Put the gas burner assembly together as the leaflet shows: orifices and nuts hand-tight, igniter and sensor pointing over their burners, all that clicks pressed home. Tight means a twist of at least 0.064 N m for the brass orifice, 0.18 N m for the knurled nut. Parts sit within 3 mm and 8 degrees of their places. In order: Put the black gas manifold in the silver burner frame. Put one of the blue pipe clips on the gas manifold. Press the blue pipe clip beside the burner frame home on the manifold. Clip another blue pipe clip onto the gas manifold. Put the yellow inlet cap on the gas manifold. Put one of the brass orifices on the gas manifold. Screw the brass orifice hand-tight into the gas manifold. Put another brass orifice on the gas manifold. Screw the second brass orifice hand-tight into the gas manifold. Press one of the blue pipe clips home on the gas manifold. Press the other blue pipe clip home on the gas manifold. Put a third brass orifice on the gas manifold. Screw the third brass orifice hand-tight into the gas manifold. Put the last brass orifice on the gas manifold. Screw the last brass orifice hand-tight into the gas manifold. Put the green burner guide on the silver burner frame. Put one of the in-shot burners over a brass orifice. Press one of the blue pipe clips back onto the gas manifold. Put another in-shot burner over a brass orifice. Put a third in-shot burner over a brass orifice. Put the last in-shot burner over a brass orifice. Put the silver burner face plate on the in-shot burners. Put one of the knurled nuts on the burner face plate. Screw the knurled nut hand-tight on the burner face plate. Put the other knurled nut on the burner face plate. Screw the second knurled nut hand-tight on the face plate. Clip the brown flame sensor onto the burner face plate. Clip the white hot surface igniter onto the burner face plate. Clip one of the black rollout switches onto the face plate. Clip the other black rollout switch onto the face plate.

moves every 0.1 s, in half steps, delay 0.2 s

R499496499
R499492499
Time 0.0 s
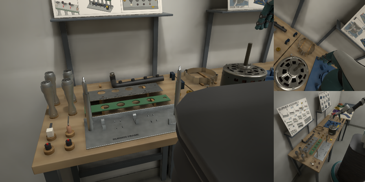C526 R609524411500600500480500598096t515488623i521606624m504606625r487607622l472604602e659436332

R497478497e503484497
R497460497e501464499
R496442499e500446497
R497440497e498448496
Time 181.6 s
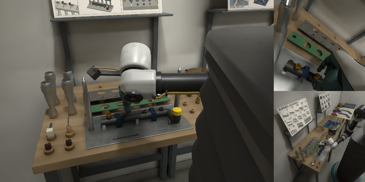C526 R490582385501600500473500596012t515528624i515566625m507543574r490540566l478539559e575532340

R498496496499450501500t500504499i500497499m500500499r500500499l501500499
Rt500499500i500500501m500500501r500500501l500500501
Rt500505499i500495499m500500499r500500499l500500499
Rt500501501i500497501m500500501r500500501l500500501
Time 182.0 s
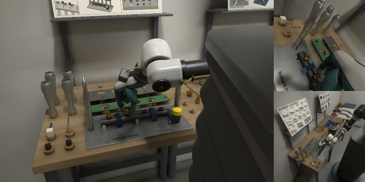C526 R490583385500600500424500565009t515530624i515564625m506543573r490540566l479539559e587524353

Rt500502501i501496500
Rt499502501i500498500
Rt500501500i500497499
Rt501505498i501494498m500500499r500500498l500500498
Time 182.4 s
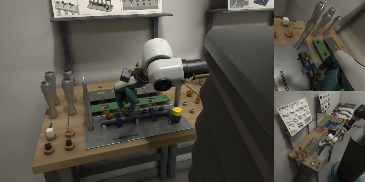C526 R490582384500600500423500564004t515532624i516561626m507543574r490540566l479539560e587524354

Rt501509497i502490497m500500497r500500497
R499498499500516500500i502490497l501500497
R499498499500546500500t500509498i501489497m500500497r500500497l501501497
R499498499500572500500t500509497m500500497r500500497
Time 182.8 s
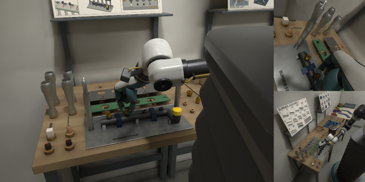C526 R490582384500600500424500565002t515534624i516559625m507543572r490540564l479539558e587524354

R500498497501582499500t501510497m500500497r500500497l500500498
R501498499501584499500t503510497m500500497r500500497l500500498
R501498499501584499500
R503498500500584497500m500500497r500501497l500501498
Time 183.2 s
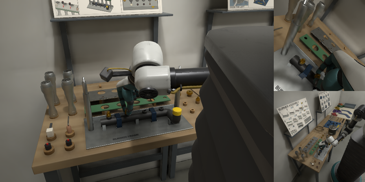C526 R490582384499600500460500592002t513534624i516558625m507543569r491540560l479540555e580530343

R503498497500584497500
R503498497499584499500t506509498i501491497m500500497l500501498
R503498497500584500500t507509498i501492497m500501498r499501499
R506500497500584497500m500501498l500501499
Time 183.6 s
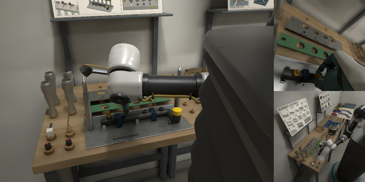C526 R490582385499600500515500599002t511534624i516558625m507544565r491541557l479541552e566534336

R508498494500584497500t502507498i501493498r499501499
R508498494497566497500i501493498m500501499r500501499
R510498493497538497500t500508497i501493497r500502499
Rt499502499i500497499r500501500
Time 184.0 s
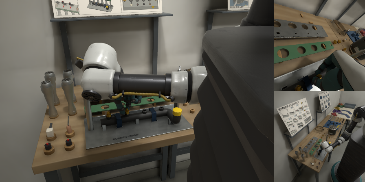C526 R489582385499600501564500576000t518536624i517556625m507545563r490542556l478542551e551535336

R508500491499502499500t499498501i499502501m500499501r500499500
Rt499496501i499504501
Rt498495500i499505500r500499500
Rt496493500i499507499m500500502r500499502l500499501
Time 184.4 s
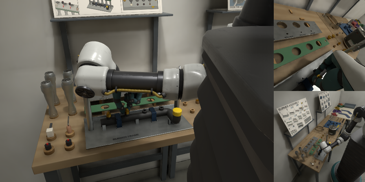C526 R490582385500600501572500569000t519536624i517556625m507545563r490542556l478542551e547534338

Rt496494500i499507500m500500504r500499504l500500503
Rt498496500l500499503
Rt499499500m500497505r500500506l501497504
Rm500498505l501498504
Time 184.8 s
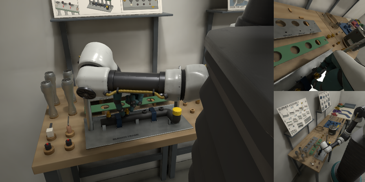C526 R491582384500600500572500569011t516528624i516564625m507544566r490541558l478541552e547534337

Rr500500504l501499503
hold
Rm499501502r500500502l500500502
hold
R500498497500492500500
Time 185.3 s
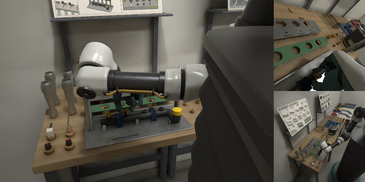C526 R490583384500600500572500569012t516527624i515567625m507542572r490540565l479539558e547534338

R499498499500456500500m500501501
R499496499500416500500m500501501
R501496499500390500500
R501496499501382501500i500499500
R501496499501380501500t500504499i500495499r500500499
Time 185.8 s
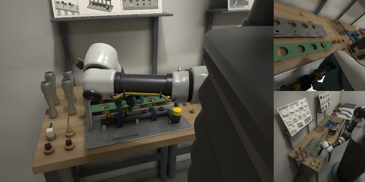C526 R490583385500600499552501586013t516527624i515567625m506543574r490540566l479539559e553535336

R499496499501388501500t500503500i500497500r500499500
R497496497501424501500t500505499i500495499r500500499
R497498497t499500501i499500501r500500501
Rt500503499i501495499r500500499
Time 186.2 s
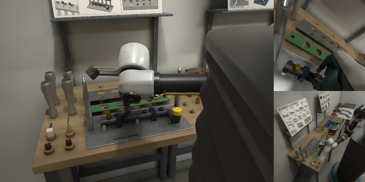C526 R490582385501600500477500597009t516530624i516564625m506544574r490540566l479539559e573533339

Rt499501501i500497501r500500501
Rt500503500i501496500
Rt500502501i500502500
Rt501500500i500497499
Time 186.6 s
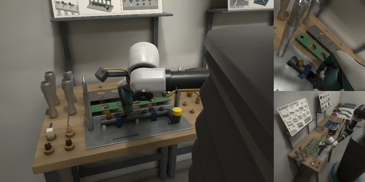C526 R490583384500600500463500593004t515532624i516560625m506544574r490540566l479539559e577531341

Rt501506498i501491497m500500499r500500498l500500499
R499498499500498500500t501512496i502485496m500500497r500500497l501500497
R499498499500502500500t501516495i503483494m500500497r500500497
R500496497500516500500t501515495m500500497r500500497l501501497
R500498497500532500500t501516495m500500497r500500497
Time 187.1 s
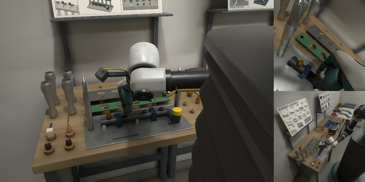C526 R490583384500600500463500593002t516534624i516558625m506544573r490540565l479539558e578531341

R500498497500542500500i502484494m500500497r500500497l500500498
R500498497500544500500m500500497r500500497l500500498
R500498497499544499500
R501498499500544497500t504515495m500500497r500501497l500501498
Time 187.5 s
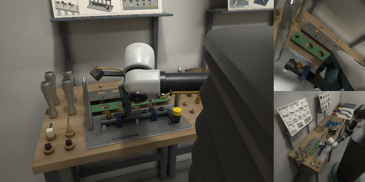C526 R490583384499600500479500598001t514535624i517558625m506544569r490540561l479540555e574533338

R501498499500546497500
R503498497501542499500t507515495m500500497l500501498
R503498497500528500500t508515495r499501499
Rt507512497i501488496
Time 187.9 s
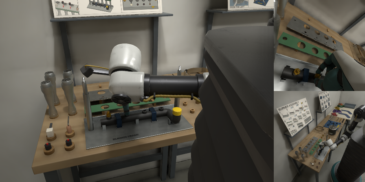C526 R490583384500600500505500600001t511535624i516558625m506544566r490541558l479540553e565534336

Rt503504499i500496499m500500501r501500500l500500501
Rt501499500i500501500r501499501
Rt501497500i500503500
Rt501495500i499505500
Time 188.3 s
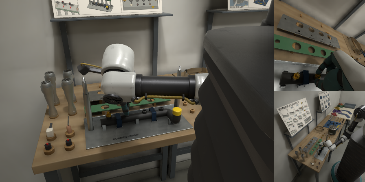C526 R490583385499600500520500598002t510534624i516558625m506544564r490542557l478541551e562535335

Rt503494500i499507499m500499504r499499502l500500502
Rt504496500i499506499m500499505r499501504
R499496499i499503500r499501505l501498505
Rt502500501m500500502r500499504
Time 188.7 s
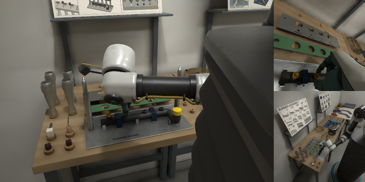C526 R490583384500600500521500598010t511529624i516563625m506544566r491540558l478541553e562535335

Rm500500502r500499503l500499504
Rm500500502r500500502l500500502
Rt501500500m500500502r500500502
Rm500500502
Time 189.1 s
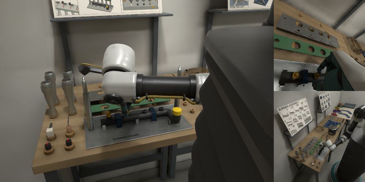C526 R490583384500600500521500598013t514527624i515567625m506543570r490540564l479539557e562535335

Rm500500502r500500501
Rt500499500i500501500l500500501
Rm500501502
Rt500499500
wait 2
R499484499
R499472499t500506500i500495500
R491466497500492500500
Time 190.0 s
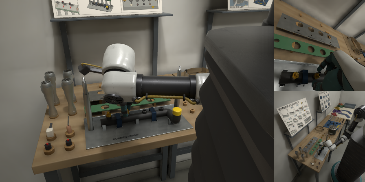C526 R490582384500600500521500598015t515526625i515568625m507544574r490540566l478539560e562535335

R484472496500482500500t500506500i500495500
R476482493501474499500t500505500i500495500
R472494492501470499500t500505500i500495500
R469500489500468500500t500505500i501494500
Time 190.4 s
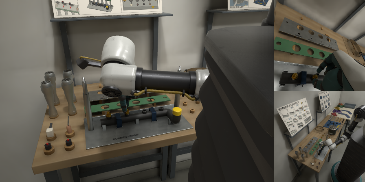C526 R489578384500600500516500599007t515532625i515563626m507544575r490540566l478539560e562535336

R471500489500468500500t500505500i501494500
R481496491500478500500t500505500i501494500
Rt500505500i501494500
Rt500504499i500496499m500500499
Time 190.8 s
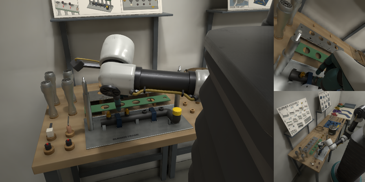C526 R484577383500600500498500600000t515537625i516558626m507544575r490540566l478539560e562535335

Rt500509497i501491497m500500498r500500498l501500498
Rt501514495i502486495m500500497r500500497l501500497
R500504500t502515494i503485494m500500497r500500497
R500512500m500500497r500500497l501500497
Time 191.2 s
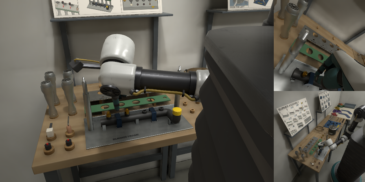C526 R482577382500600500491500600000t515542624i516552626m507544573r490540565l479539559e562535334

R503520500i502485494m500500497r500500497
R503522500m500500497r500500497l501500498
R501518499m500500497r500500497l500500498
Rm500500497l500500498
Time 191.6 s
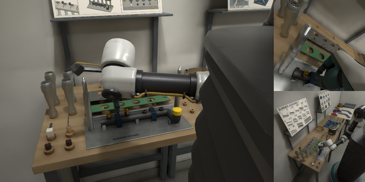C526 R483579383500600500491500600000t515542624i517552626m507544570r490540562l479539556e562535334

R499500499m500500497r500501497l500501498
Rm500500497l500501498
hold
Rm500501498r500501499l500501499
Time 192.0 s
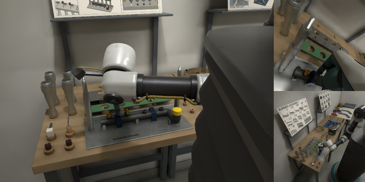C526 R483582383500600500491500600000t515542624i517552626m507544565r490540558l479540552e562535334

hold
R499498499r499501499l500501499
Rr499501499l500501499
Rr499502499
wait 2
R499498499
R499500499
R499502499
R499504499
R500504497
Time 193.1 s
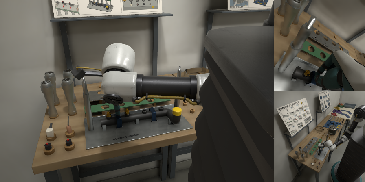C526 R483582383500600500491500600000t515542624i517552626m507545563r490543556l478542551e562535334

R500502497
R500504497
R500506497
R500508497
R500510497
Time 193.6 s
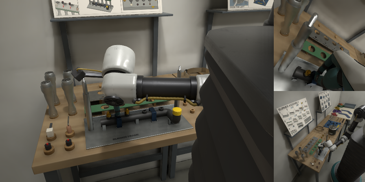C526 R483583383500600500491500600000t515542624i517551626m507545563r490543556l478542551e562535334

R500512497
R499498499
hold
R499498499500500500500
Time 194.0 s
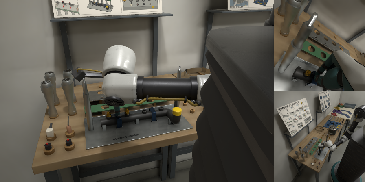C526 R483583383500600501491499600000t514542624i517551626m507545563r490543556l478542551e562535334

hold
hold
hold
R500484497
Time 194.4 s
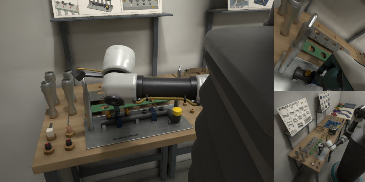C526 R483583383500600500491500600000t514542624i517551626m507545563r490543556l478542551e562535334

R500468497
R510454501
R524452507
R557464519
R585480526
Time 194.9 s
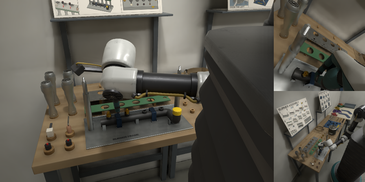C526 R483578383500600500491500600000t514542624i517551626m507545563r490543556l478542551e563535335

R604500527
R601510522
R587514516
R567514511
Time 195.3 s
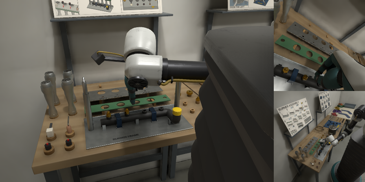C526 R497574387500600500491500600000t514542624i517551626m507545563r490543556l478542551e579530344

R536508506
R513502501
R499498499
hold
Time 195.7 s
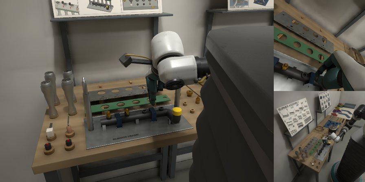C526 R512577390499600500491500600000t514542624i517551626m507545563r490543556l478542551e594522352

hold
R499508499
R499516501
R499522501
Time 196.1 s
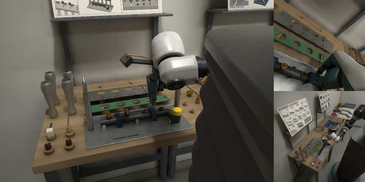C526 R512577390500600500491500600000t514542624i517551626m507545563r490543556l478542551e594521352

R497520500
R497514500
hold
R499498499
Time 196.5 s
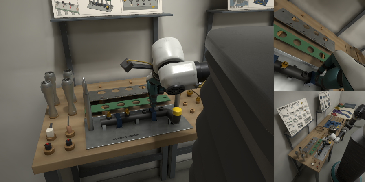C526 R512581391500600500491500600000t514542624i517551626m507545563r490543556l478542551e593522350

hold
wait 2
R497500497
R497504497
R497504500
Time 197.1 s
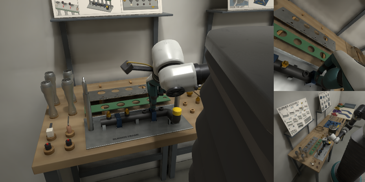C526 R512582391500600500491500600000t514542624i517551626m507545563r490543556l478542551e593523350

R499504499
R499504499
R499506499
R499506499
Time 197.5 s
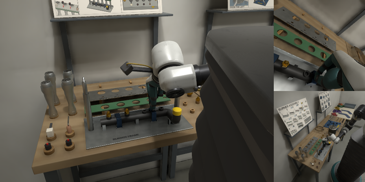C526 R512583391499600500491500600000t514542624i517551626m507545563r490543556l478542551e593523350

R499508499
R499510499
R497498500
R499498499
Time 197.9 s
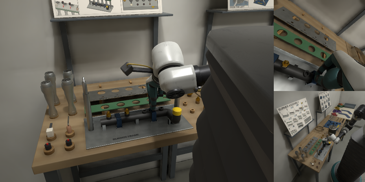C526 R512583391499600501491499600000t514542624i517551625m507545563r490543556l478542551e593523349

hold
hold
hold
hold
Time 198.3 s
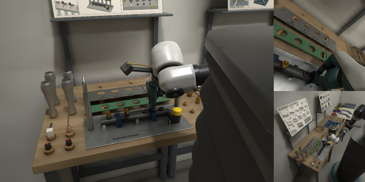C526 R512583391500600500491500600000t514542624i517551626m507545563r490543556l478542551e593523350

R499482499
R499462499
R499436504500502500500
R502426516500508500500
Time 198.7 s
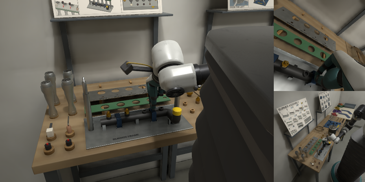C526 R512581391500600500491500600000t514542624i517551626m507545563r490543556l478542551e593523350

R501438545500518500500t502509497i502491496m500500502r500499502l500499501
R503462575499528499500t501501499i500500499m500499506r500499503l501498505
R499486599499534499500t501486500i498514500m500497509r500498508l501497506
R495496606501536499500t500494500i498506500m500499508r500499505l501499505
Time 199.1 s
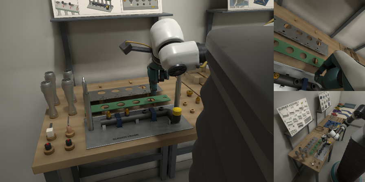C526 R512570396499600500499500600000t515542624i517552625m507545564r490542557l478541551e594516362

R492500595501532499500t500485500i498515500m500500503
R492500572500526500500t500490500m500501502r500500502l500500502
R494498541500516500500i500508500
Ri500503500r500500502l500500502
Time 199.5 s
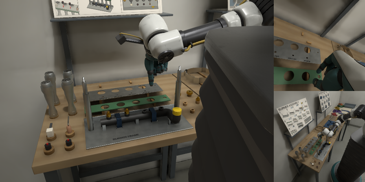C526 R512569416500600500521500598009t515530624i515564625m507543572r490541563l479539557e587504381

Rr500500502
hold
Rr500499501
B500500495
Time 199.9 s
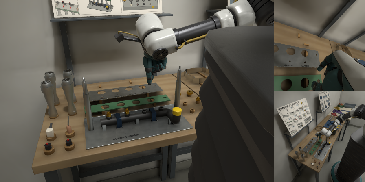C526 R512569420500600500526500597017t515524624i515570625m507543574r490541566l478539559e584503384

B500500481
R499498499 B500500463
B500500451
B500500450
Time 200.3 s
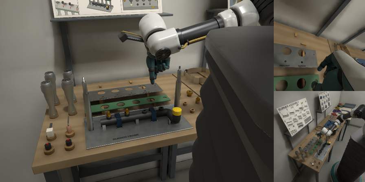C526 R517570421500600500529500596017t515524624i515570625m507543574r490540566l478539559e586503383

B500500459
B500500477
hold
hold
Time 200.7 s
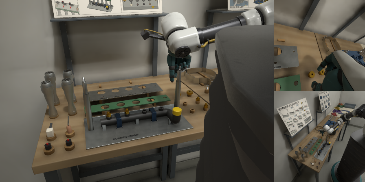C526 R536570424499600500541500591017t515524624i515570625m507543574r490540566l478539559e600503377

hold
hold
hold
R521502484500510500500
